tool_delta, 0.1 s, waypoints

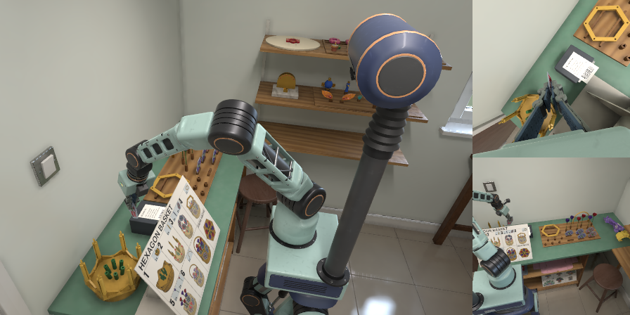R -324 745 801, -30 91 27, 75 5 66, 4. Base. Camera 970, 3 55 83, 100 -6 0

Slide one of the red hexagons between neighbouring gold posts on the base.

R442365445506510477496 B500501500
